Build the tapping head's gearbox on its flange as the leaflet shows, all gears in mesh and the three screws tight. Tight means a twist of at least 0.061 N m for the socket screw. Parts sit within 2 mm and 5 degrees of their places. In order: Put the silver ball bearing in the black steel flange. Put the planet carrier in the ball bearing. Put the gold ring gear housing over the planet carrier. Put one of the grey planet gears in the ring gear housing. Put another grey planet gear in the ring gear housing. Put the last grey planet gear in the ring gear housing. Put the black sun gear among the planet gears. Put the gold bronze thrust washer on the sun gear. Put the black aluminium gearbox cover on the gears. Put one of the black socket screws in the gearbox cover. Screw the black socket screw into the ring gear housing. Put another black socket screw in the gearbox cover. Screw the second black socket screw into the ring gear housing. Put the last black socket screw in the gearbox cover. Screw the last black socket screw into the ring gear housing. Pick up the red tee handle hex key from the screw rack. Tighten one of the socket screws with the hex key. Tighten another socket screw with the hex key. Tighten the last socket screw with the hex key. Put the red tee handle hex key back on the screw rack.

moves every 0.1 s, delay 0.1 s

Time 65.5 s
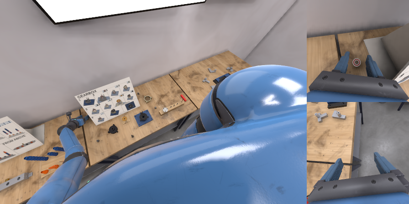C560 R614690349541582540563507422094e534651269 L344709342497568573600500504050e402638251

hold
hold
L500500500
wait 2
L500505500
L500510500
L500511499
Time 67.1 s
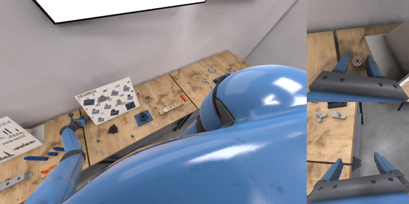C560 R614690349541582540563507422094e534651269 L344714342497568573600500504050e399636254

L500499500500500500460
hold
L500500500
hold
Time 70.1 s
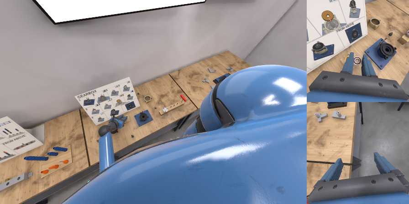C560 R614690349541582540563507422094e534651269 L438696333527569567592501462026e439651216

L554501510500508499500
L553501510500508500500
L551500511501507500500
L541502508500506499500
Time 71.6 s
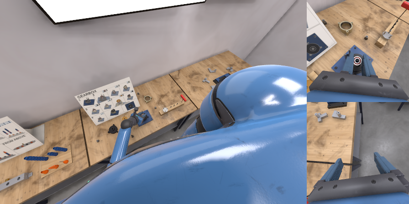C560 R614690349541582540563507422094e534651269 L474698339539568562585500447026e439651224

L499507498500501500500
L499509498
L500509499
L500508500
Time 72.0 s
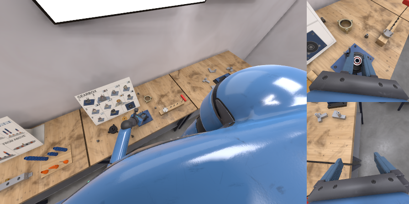C560 R614690349541582540563507422094e534651269 L473701339539568562584500446026e439651224

L500506500
hold
L499502500
hold
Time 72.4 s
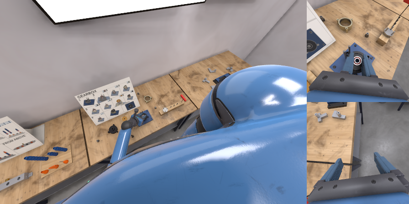C560 R614690349541582540563507422094e534651269 L473703339539568562584500446026e439651224

hold
L499501500500500501510
L499500500500500500507
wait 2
L500500500
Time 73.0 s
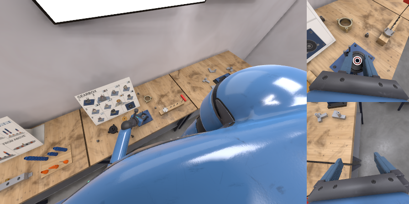C560 R614690349541582540563507422094e534651269 L473703339540568562584500446033e439651224

L500499500
L500498500
L500496500
hold
hold
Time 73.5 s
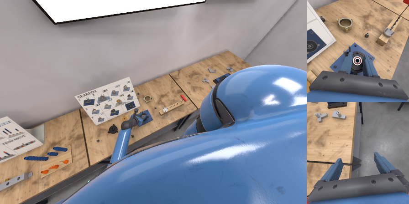C560 R614690349541582540563507422094e534651269 L473702339539568562584500446033e439651224

hold
R495491503500499500475 L500495500
R487483508500497500500 L498490499500499501527
R472482516501493501500 L486485492499497501500
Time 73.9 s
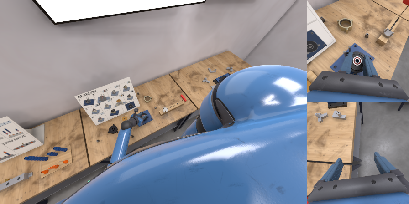C560 R613689349541582540563507423094e534651269 L473701339539568562584500446033e439651224

R459486524501490502500 L473481485498495501500
R453491527501489502500 L463483480497493501500
R450496528501488502500 L458487478497491501500
R449498526502487501500 L457489477497491501500
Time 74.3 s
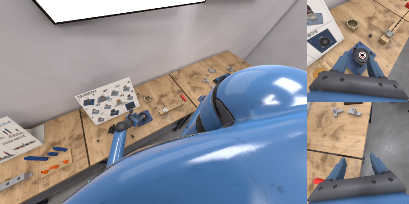C560 R598683359534582546573508432069e534651268 L463694333534570562588500452060e438651217

R448499523502487501500 L458489477497491501500
R447500517501486501500 L458489477497491501500
R445500511501486500500 L457490477497491501500
R444499502502485499500 L459492478497492501500
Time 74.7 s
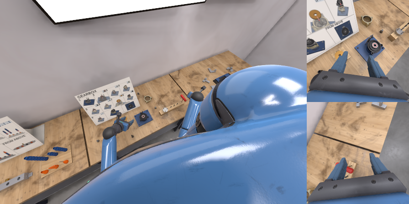C560 R575682369523582553584510447069e533651265 L444689323524573563594500465060e440650207

R444499494502485498500 L464494481497493501500
R446499487502485497500 L475498486498495502500
R447500482502485497500 L485502492499497501500
R449502479502486497500 L493502497
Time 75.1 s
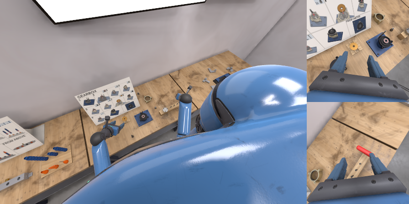C560 R551682368514580559594507467069e533650256 L429686315517576563597500474060e444649203

R451506477502486497500 L498501499
R454514477502487496500
R459522479501488497500
R471525486500491498500
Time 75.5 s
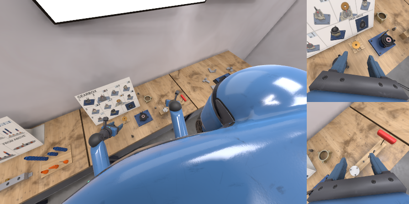C560 R529684359507577563599502487069e539647244 L427687315516576563597500475060e445649203

R485525492500495499500
R494518497
R498510499
R499505500
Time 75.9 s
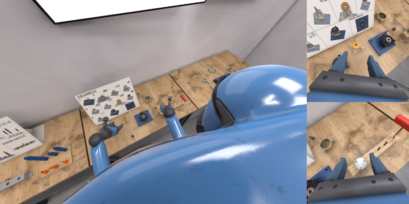C560 R521694355503577564600499496069e544646242 L427687315516576563597500475060e445649203

hold
R500501500
hold
hold
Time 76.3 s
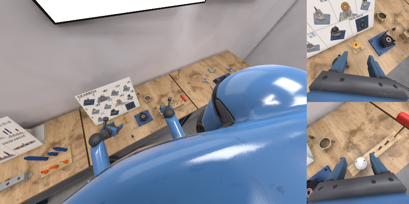C560 R520696355503577564600500496069e544647242 L427687315516576563597500475060e445649203

hold
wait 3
R501506500
R501513500
R502518501
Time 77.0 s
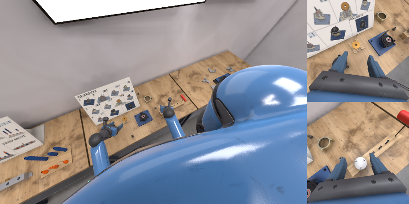C560 R521698355503577564600500496069e543647242 L427687315516576563597500475060e445649203

R502520501
R502517501
R501512500
R500506500
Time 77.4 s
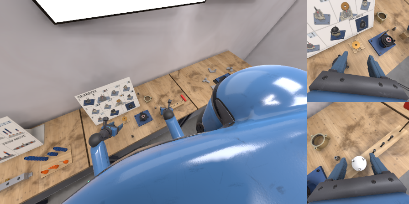C560 R522705356503577564600500496069e543647243 L427687315516576563597500475060e445649203

R500502500
hold
R500500499500500500460
R500500499500500500460
R500499500500500500460
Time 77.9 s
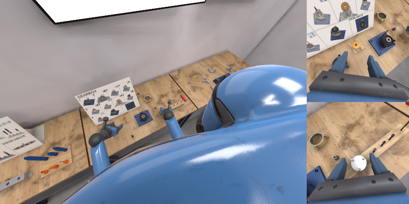C560 R522707355503577564600500496069e543647243 L427687315516576563597500475060e445649203

hold
R500500500500500500460
R500500500500500500460
R500500500500500500490
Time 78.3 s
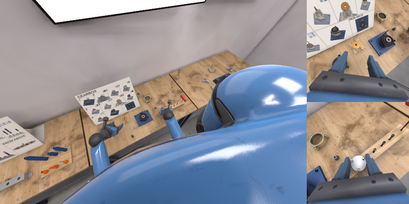C560 R522706356503577564600500496046e543647243 L427687315516576563597500475060e445649203

R500500500500500500490
R500500500500500500490
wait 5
R500492500
R500482500
R500474500
R498470499
R484474494
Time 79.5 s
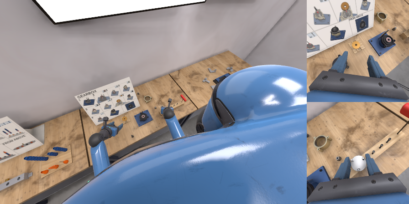C560 R521700355503577564600500496046e543647242 L427687315516576563597500475060e445649203

R467481489
R456489486
R451494484
R449497483500500501500
